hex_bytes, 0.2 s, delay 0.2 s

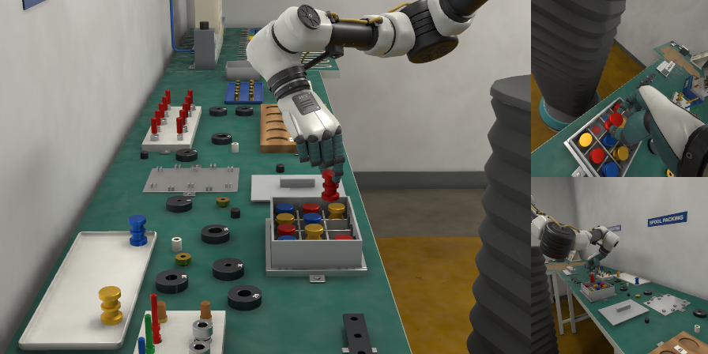R 104 418 1150, 20 98 6, 38 -2 -92, 14, tips 15 26 124, 15 67 125, 6 45 63, -10 43 56, -22 42 51. Base. Camera 551, 0 35 94, 100 0 0

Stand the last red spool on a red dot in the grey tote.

7F380483D8017FF7F3FFF800800800800800800800800800800800800800800800800800800
